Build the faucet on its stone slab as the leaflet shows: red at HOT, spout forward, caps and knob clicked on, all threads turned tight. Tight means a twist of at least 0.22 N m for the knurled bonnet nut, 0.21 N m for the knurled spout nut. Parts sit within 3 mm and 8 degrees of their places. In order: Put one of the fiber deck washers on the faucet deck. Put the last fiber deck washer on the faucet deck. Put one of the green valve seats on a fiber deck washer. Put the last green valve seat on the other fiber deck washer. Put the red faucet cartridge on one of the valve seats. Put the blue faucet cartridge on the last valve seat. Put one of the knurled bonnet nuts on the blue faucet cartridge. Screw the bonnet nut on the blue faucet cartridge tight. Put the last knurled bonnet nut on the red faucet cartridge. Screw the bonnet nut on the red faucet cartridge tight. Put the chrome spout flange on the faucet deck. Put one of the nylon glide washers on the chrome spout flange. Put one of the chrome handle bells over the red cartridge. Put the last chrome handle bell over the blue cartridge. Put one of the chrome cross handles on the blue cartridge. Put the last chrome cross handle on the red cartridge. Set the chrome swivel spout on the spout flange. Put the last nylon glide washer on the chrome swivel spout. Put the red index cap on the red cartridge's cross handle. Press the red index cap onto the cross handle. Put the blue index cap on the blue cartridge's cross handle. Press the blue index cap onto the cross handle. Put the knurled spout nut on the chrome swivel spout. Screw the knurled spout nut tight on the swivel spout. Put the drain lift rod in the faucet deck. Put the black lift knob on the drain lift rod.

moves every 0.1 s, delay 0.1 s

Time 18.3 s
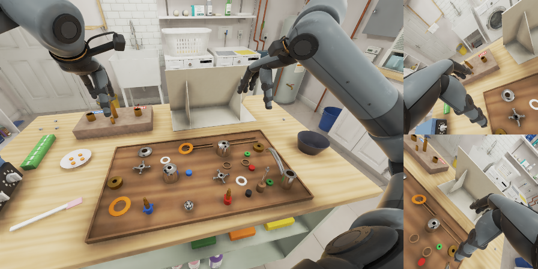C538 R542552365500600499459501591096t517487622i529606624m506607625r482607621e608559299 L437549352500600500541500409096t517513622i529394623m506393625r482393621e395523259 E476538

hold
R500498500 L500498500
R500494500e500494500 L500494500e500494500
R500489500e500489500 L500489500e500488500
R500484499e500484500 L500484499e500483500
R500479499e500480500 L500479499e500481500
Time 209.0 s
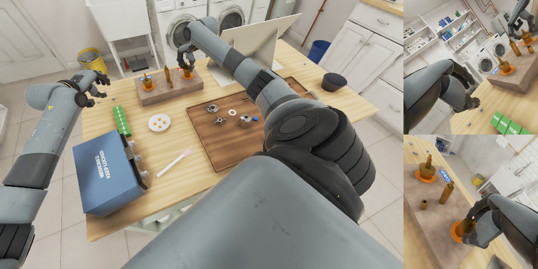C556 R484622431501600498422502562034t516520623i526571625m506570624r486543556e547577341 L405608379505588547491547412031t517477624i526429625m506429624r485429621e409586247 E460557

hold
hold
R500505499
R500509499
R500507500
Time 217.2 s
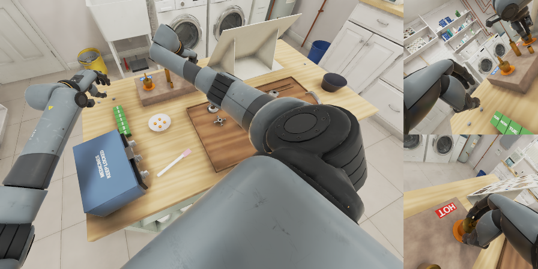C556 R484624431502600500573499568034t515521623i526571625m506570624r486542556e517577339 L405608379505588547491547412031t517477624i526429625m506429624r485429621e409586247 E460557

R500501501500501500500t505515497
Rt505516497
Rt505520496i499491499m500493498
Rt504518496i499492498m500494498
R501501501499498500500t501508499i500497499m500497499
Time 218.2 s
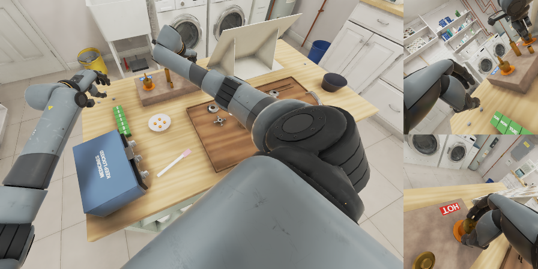C556 R484625431502600499545500589040t516517624i526573624m506573624r486543556e529583338 L405608379505588547491547412031t517477624i526429625m506429624r485429621e409586247 E460557

R501499499499451500500
R501499499499450500500
R501500499499450501500
R500500500499450501500m500501500r500499502
R500500500499451501500t501501500i500501500r500499505
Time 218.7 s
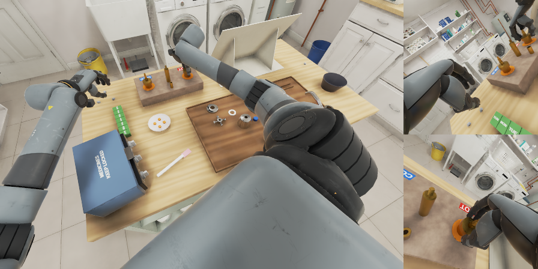C556 R484625430503600499465502594041t516517623i526574624m506574624r486543557e547583338 L405608379505588547491547412031t517477624i526429625m506429624r485429621e409586247 E460557

R500499500499452501500t501502500i500499500m500500501r500498510
R499499500499461501500t501506500i500496500m500496500
R499498500500474501500
R499499500500487501500t501503500i500499500m500499500
R500499500500498501500t501515497i500495499m500495498r500500498
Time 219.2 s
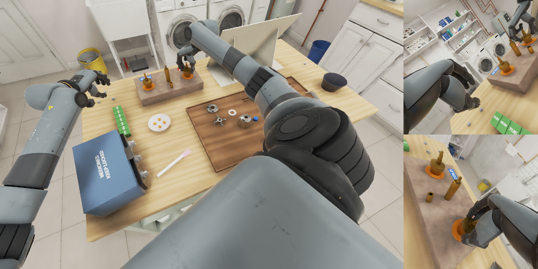C556 R484625431502600500414502550037t517519624i526573625m506572624r487540567e545575342 L405608379505588547491547412031t517477624i526429625m506429624r485429621e409586247 E460557

R500499500500511500500t502527492i499489497m500490496r500500497
R500499500500524500500t503532490i499485496m500487495
R500499500500536500500t503530491i499486497r500500497
R499499500500544500500i499485497m500486496r500500497
R499499500501548500500t503528492m500487496
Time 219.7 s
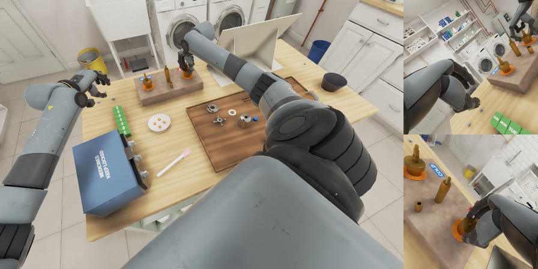C556 R484625430502600498448503585033t516522623i526572624m506571624r487540562e549580339 L405608379505588547491547412031t517477624i526429625m506429624r485429621e409586247 E460557

R499500501501550500500t504525493i499487497m500489497r500500497
R500500501501550500500t504522495i499490498m500491498
R500500501501550500500t503518496i499492498m500494498r500501497
R500501501501549499500t503515497i500494499m500495499
R499501501500549499500t502513498i500495499m500497499r500501498
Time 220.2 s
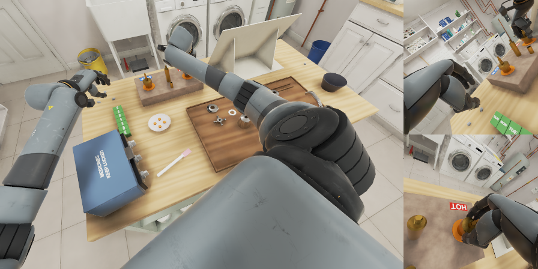C556 R484625431501600499529500596034t516521624i526571624m506570624r487541559e538584338 L405608379505588547491547412031t517477624i526429625m506429624r485429621e409586247 E460557

R499501501500540499500t503512498i500496499r500501498
R499501501500527499500t503512498
R500501501500513499500t502505500i500498500m500498500r500501500
R500501501500502499500t501500500i500500501m500499500r500499501
R500501501500489500500t501499500i500501500m500501500e518506502
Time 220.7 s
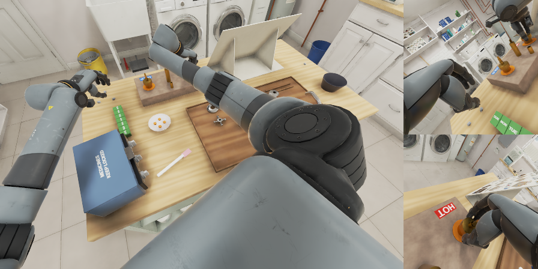C556 R484624431502600500572499569036t515519624i526572625m506571625r486542557e517577339 L405608379505588547491547412031t517477624i526429625m506429624r485429621e409586247 E460557

R500501501499476500500t501499500i500502500m500502500
R501501500499464500500t501498500i500503500m500502500
R501500499499455500500t500498500m500503500
R501499499499451500500i500501500
R501499499499450500500
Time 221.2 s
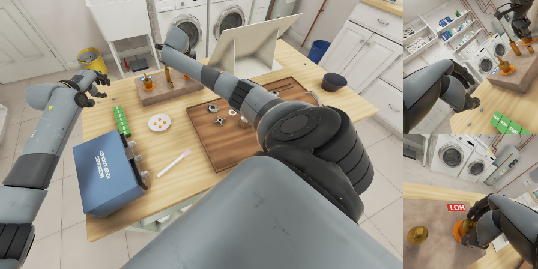C556 R484625431502600500513500599042t516516624i526575625m506574625r487541558e539584338 L405608379505588547491547412031t517477624i526429625m506429624r485429621e409586247 E460557

R501500499499450500500r500500503e535493501
R500500499499450500500t501501500i500501500r500499505
R500500500499450500500t501502500r500499506
R501500500499452501500i500499500m500499500r500499507
R500499500499460501500t501506500i500495500m500495500
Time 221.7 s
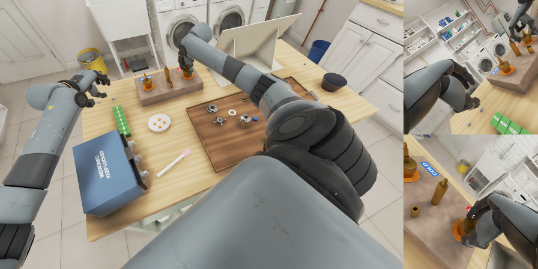C556 R484625431503600499436503577042t516517624i526575625m506575625r487540563e549579339 L405608379505588547491547412031t517477624i526429625m506429624r485429621e409586247 E460557

R499499500500472501500
R499499500500485501500t500505500i500499500
R500499499500497501500t501513497i500494498m500496498r500501498
R500499499499510500500t501524494i499488497m500492497r500500497
R500499500500523500500t502524493m500491496
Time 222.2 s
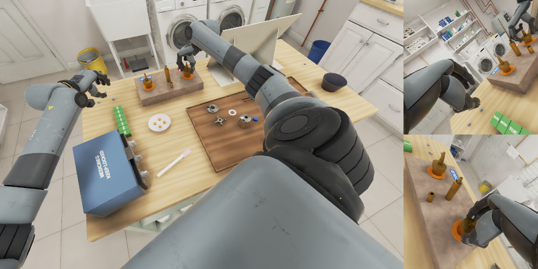C556 R484625430502600500415502552035t517521624i526572625m506571624r487540566e546575342 L405608379505588547491547412031t517477624i526429625m506429624r485429621e409586247 E460557

R500499500501534500500t502517496i499491498m500493498r500500497
R500499500501542500500r500500497
R500499501500546500500t502519495i499489498m500492497r500500497
R500500501501548500500t502521495m500491497r500500497
R500500501501550500500m500492497r500500497
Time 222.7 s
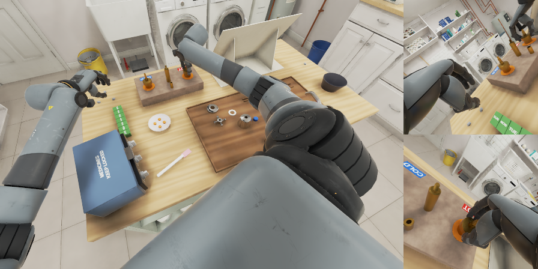C556 R484625430502600499470502595034t516521623i526572624m506570624r487540561e549581339 L405608379505588547491547412031t517477624i526429625m506429624r485429621e409586247 E460557

R500500501501550500500t502521495i499490498
R500500501501550500500t502520495i499491498m500493498r500501498
R500500501500549499500t503519496m500494498r500501498
R500500501500542499500t503518496i499492498
R500501501500530499500t504517496r500501499
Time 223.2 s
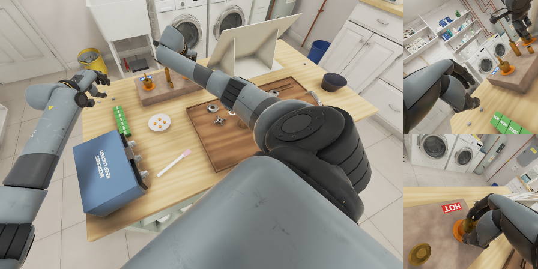C556 R484625431501600499557500582034t515521623i526571625m506570624r487541558e528581339 L405608379505588547491547412031t517477624i526429625m506429624r485429621e409586247 E460557

R501500500500516499500t502509498i500496499m500497499
R501500500500504499500t501500500i500501500m500499500r500500501
R501500501500491500500t500499500i500501500m500501500
R501500500500478500500t500499500i500502500m500502500e533513502
R501500500499467500500t500499500i500502500m500503500
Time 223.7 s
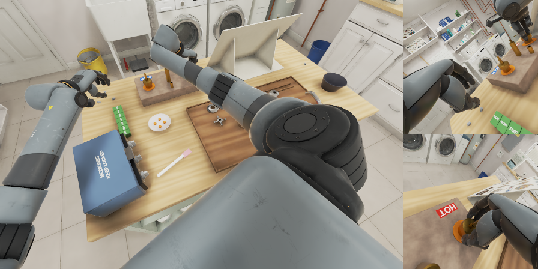C556 R484625431502600500561499579038t515518623i526572624m506572624r487541558e524580339 L405608379505588547491547412031t517477624i526429625m506429624r485429621e410586247 E460557

R501500499499457500500t500499500i500503500
R501500499499452500500
R501500499499450500500
R500500500499450500500e536494501
R500499500499450501500r500499501
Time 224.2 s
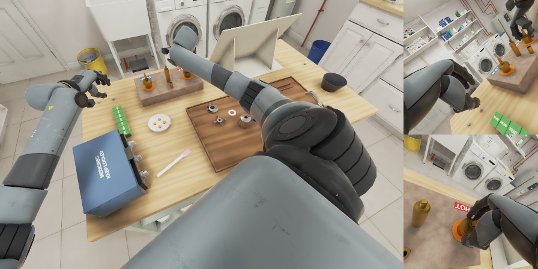C556 R484625431503600500488501599041t515517623i526575624m506574624r487541558e543583338 L405608379505588547491547412031t517477624i526429625m506429624r485429621e409586247 E460557

R500499499499451501500t501501500m500501500r500499504
R500500500499452501500r500499506
R500499500499458501500t501506500i500496500m500496500r500500507
R500498500499470501500
R499499500499482501500i500496500
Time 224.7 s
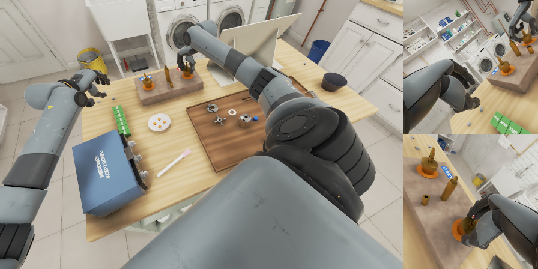C556 R484625431503600500419502558038t516519624i526574625m506573624r487540565e548576341 L405608379505588547491547412031t517477624i526429625m506429624r485429621e409586247 E460557

R499499500500492501500t501509498i500496499m500497499
Rt502522495i499491498m500492497r500500497
Rt503533489i499486496m500487495
Rt503532490
R499499500500501500500t503532490i499484496m500486495r500500497
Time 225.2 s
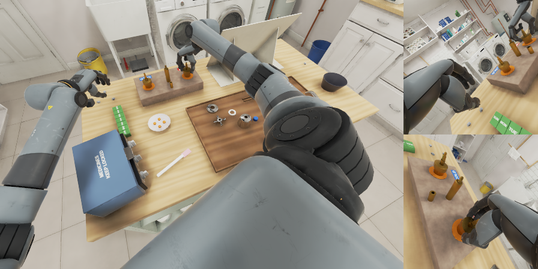C556 R484625430502600500413502549033t517522623i526572624m506571624r487540563e546574342 L405608379505588547491547412031t517477624i526429625m506429624r485429621e409586247 E460557

R499499500500503500500t503531490
R499499500500509500500t503528492i499486497m500487496r500500497
R500500500500520500500t503525493i499488498m500489497r500500497
R500500500500532500500t503523494i499490498m500491497
R500500500501541500500t503520496i499491499m500492498r500501497
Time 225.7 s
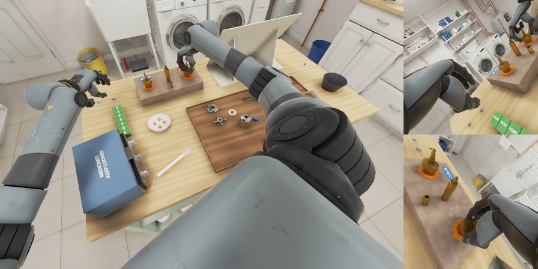C556 R484625430502600499430503572034t515521623i526572625m506571624r487541559e550577340 L405608379505588547491547412031t517477624i526429625m506429624r485429621e409586247 E460557

R500500500501546500500t503516497i499493499m500493498
R500501501501548500500t503514497m500494498
R500501501501549500500t503512498i500495499m500495499r500501499
R500501501501549500500
R499501501500550499500t503515497i500494498r500501499
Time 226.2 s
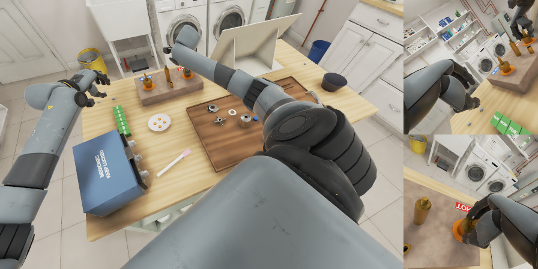C556 R484625431501600499503501600035t516520624i526572625m506571624r487542557e545582339 L405608379505588547491547412031t517477624i526429625m506429624r485429621e409586247 E460557

R499502501500550499500t503517496m500494498
R500502501501545499500
R500501501501532499500t504521496i499493499m500493498
R500501501500518499500t503513498i500495500m500496499
Rt501502500i500499500m500499500
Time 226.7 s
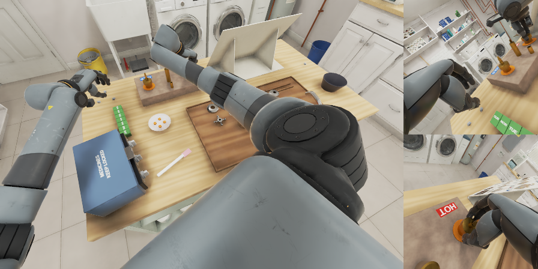C556 R484624431502600500572499570034t515521623i526571625m506571624r486543556e519577339 L405608379505588547491547412031t517477624i526429625m506429624r485429621e409586247 E460557

R501501501500494500500t500499500i500501500m500501500
R501501501499481500500t501498500i500502500m500501500e529510502
R500501501499469500500t500498500i500502500m500502500
R501501500499458499500t500499500
R502500499499452500500
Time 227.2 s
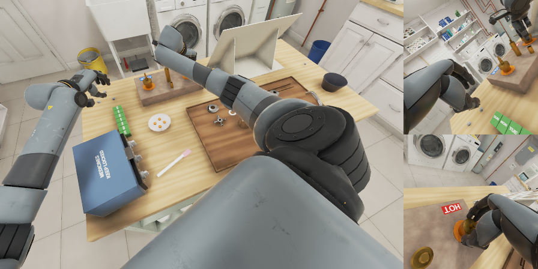C556 R484625431502600500537500593040t515517624i526574625m506573625r486543556e533582339 L405608379505588547491547412031t517477624i526429625m506429624r485429621e409586247 E460557

R501499499499451500500
R501499499499450500500e538494500
R500500499499450501500m500502500r500499502
R500500499499450501500t501501500i500501500r500499505
R500500500499451501500r500498507
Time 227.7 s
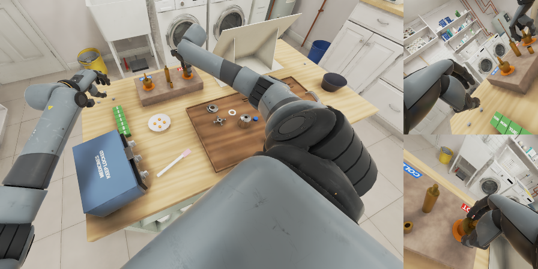C556 R484625430503600499449502586041t515517624i526574625m506575625r487542558e550579339 L405608379505588547491547412031t517477624i526429625m506429624r485429621e409586247 E460557

R500499501500455501500t501505500i500496500m500496500r500499509
R500498501500467501500t501506500m500495500r500499506e490483508
R500499500500481501500
Rt501509499i500497499m500498499
R500499499499504500500t501520495i499491498m500493497r500500497
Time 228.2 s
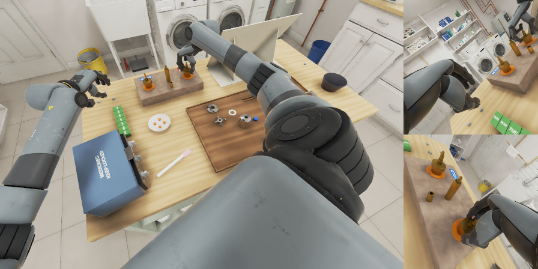C556 R484625431502600500414502550036t517519624i526573625m506571625r487540566e547573342 L405608379505588547491547412031t517477624i526429625m506429624r485429621e409586247 E460557

R500499499499518500500t503530491i499485496m500488495
R499499499500530500500t503528492r500500497e513513492
R499499500501540500500i499484496m500487496r500500497e506520490
R500499500501547500500t504526493i499485497m500488497r500500497
R500499500501549500500t504524494i499487497m500490497r500500497
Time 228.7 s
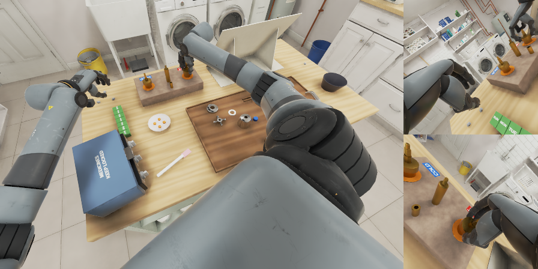C556 R484625430502600499448502585033t515522623i526572624m506570624r487540562e550578340 L405608379505588547491547412031t517477624i526429625m506429624r485429621e409586247 E460557

R499500501501549500500t503521495i499489498m500491498r500500497
R499500501501550499500t503518496i499491498m500493498
R500500501501550499500t503515497i499493499m500495499r500501497
R500501501501550499500t503513498i500494499m500496499
R499501501501546499500t503512498m500497499
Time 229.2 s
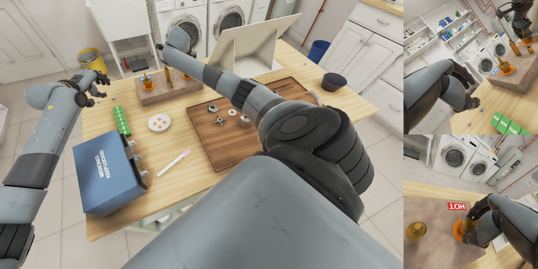C556 R484625431501600499537500593034t515520624i526571625m506570624r487541558e536583339 L405608379505588547491547412031t517477624i526429625m506429624r485429621e409586247 E460557

R499501501500534499500t503512498i500495499r500501499
R500501501500520499500t502508499i500497499m500498499
R500500501500507499500t501502500i500499500m500499500
R500500501500495499500t500499500i500501500m500501500r500499501
R500500501500482500500t501499500i500501500m500501500
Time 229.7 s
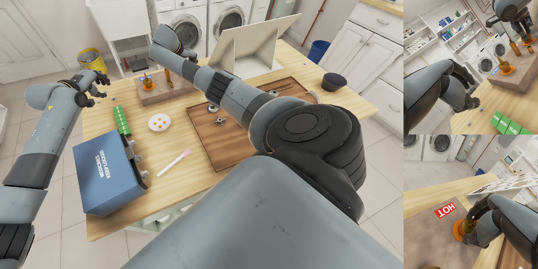C556 R484624431502600500572499570036t514519624i526572625m506571625r487542557e517576339 L405608379505588547491547412031t517477624i526429625m506429624r485429621e409586247 E460557

R501500500500470500500t501498500i500502500m500502500
R501500500499460500500t501498500i500503500m500502500e550512500
R501500499499453500500t500497500m500503500
R501500499499451500500
R501500499499450500500t500499500r500500501
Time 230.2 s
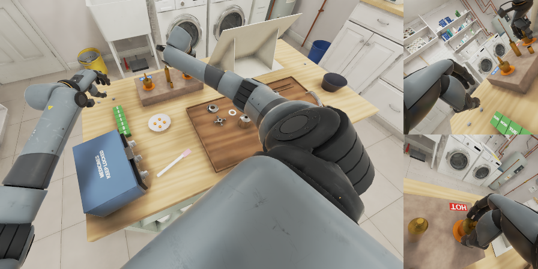C556 R484625431503600499503501600043t515515624i526575625m506575625r487541558e542583338 L405608379505588547491547412031t517477624i526429625m506429624r485429621e409586247 E460557

R500499500499450500500t501502500r500499505
R500499500499450501500r500499506
R500499500499451501500r500499506
R501499501500455501500t501504500i500496500m500497500r500500505
R500499501500466501500t501506500i500495500m500495500
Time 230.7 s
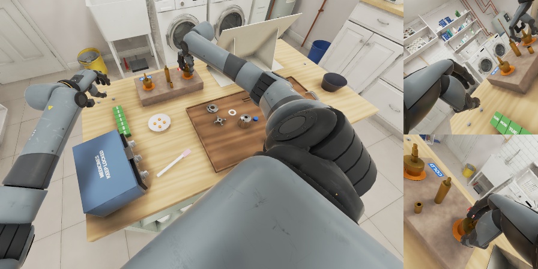C556 R484625430503600499429503570042t516517624i526575625m506575625r487540564e550578340 L405608379505588547491547412031t517477624i526429625m506429624r485429621e409586247 E460557

R500499500499479501500
R500499499499492501500t501507499i500497499m500498499
R500499499500504500500t501519496i499491498m500494498r500501498
R500499500500517500500t502530491i499486496m500489495r500500497
R500499500500529500500
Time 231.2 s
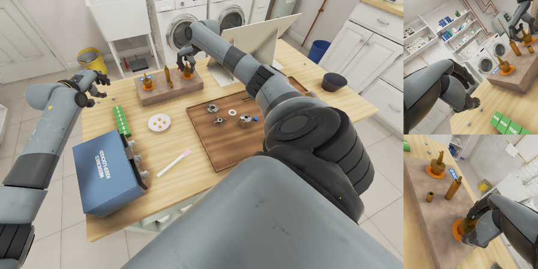C556 R484625430503600499417503555034t516521624i526572625m506571624r487541566e546575342 L405608379505588547491547412031t517477624i526429625m506429624r485429621e409586247 E460557

R500499500501538500500i499485497m500488496r500500497
R499499500501544500500t503525493i499486497m500489497r500500497
R499499500501547500500t503523493m500490497
R500499501501549500500t503521495i499488498m500491498r500500497
R500499501501550500500t503518496i499490498m500493498
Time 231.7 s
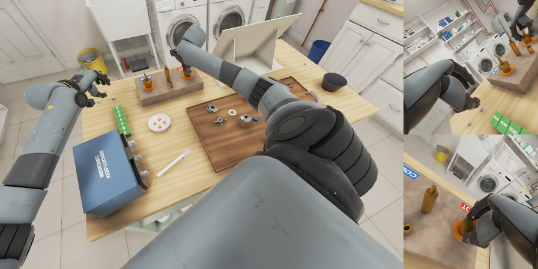C556 R484625430502600499478501598033t516522623i526572625m506570624r487540561e549581338 L405608379505588547491547412031t517477624i526429625m506429624r485429621e409586247 E460557

R500500501500550500500t503516497i499492499m500494499r500501497
R500500501500550499500t503514497i499493498m500496498e450491504
R500500501500547499500t503513498i500494499m500497499r500501498
R500500501500536499500t503512498i500495499r500501498
R499500500500523499500t503514497r500501499
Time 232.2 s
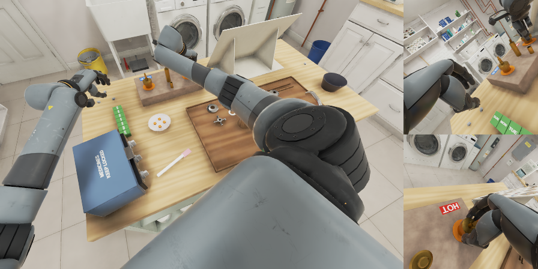C556 R484625431501600500562500578034t515520624i526571625m506570624r487541558e527580339 L405608379505588547491547412031t517477624i526429625m506429624r485429621e409586247 E460557

R500500500500512499500t503516497i500494499m500496499r500501499
Rt504517497i499493499m500495499
R500500501t504518496i499492498m500494498
Rt504519496i499491498
Rt504518496i499492498
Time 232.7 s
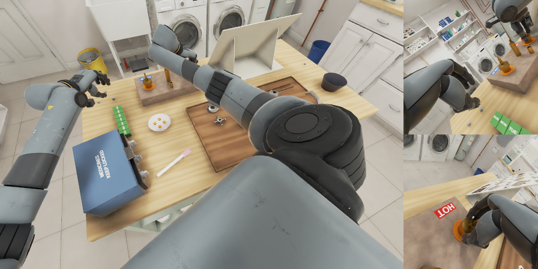C556 R484625431502600500573498568034t516520623i526571625m506570624r486543556e517576339 L405608379505588547491547412031t517477624i526429625m506429624r485429621e409586247 E460557

Rt503513498i500494499m500496499
R500500501499498500500t501505500i500498500m500499500
R500501501499494500500t500499500i500501500m500501500
R500501501500484500500t500499500i500501500m500501500
R500501500499472500500t500499500i500502500m500502500
R501500500499461500500t500498500i500503500m500502500
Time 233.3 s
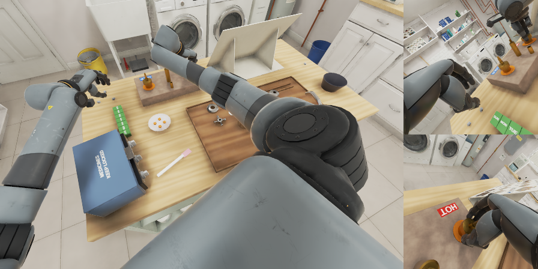C556 R484625431503600500556499583038t516518624i526572625m506572625r486543556e526580339 L405608379505588547491547412031t517477624i526429625m506429624r485429621e410586247 E460557

R502500499499454501500e553509499
R502499499499451500500
R500499499499451500500
R499500499498450500500i500501500m500501500r500500501
R500501499498450501500t501501500r500499505
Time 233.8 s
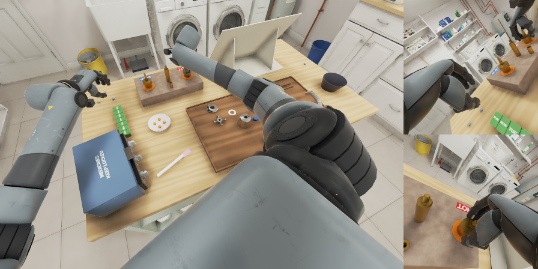C556 R484625431503600500479501598042t515516624i526575625m506574625r486543556e545582338 L405608379505588547491547412031t517477624i526429625m506429624r485429621e409586247 E460557

R501500500499452501500m500501500r500497506
R501500501499454501500t501504500i500497500m500498500r500498509e498479509
R500499501499463501500t501506500i500495500m500495500
R500498500500476501500
R499499499t501505499i500497499m500499499
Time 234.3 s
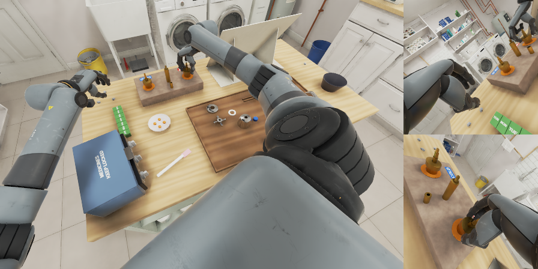C556 R484625431503600500415502552037t517519624i526573625m506572625r487540566e547573342 L405608379505588547491547412031t517477624i526429625m506429624r485429621e409586247 E460557

R499499499499501501500t501517496i499492498m500494497r500500498
R500499499500514500500t502528492i499487497m500489496r500500497
R500499499500526500500t503531491i499486497m500487496
R499499500500537500500t504529491m500488496r500500497e507517491
R499499500501545500500i499484496m500486495r500500497
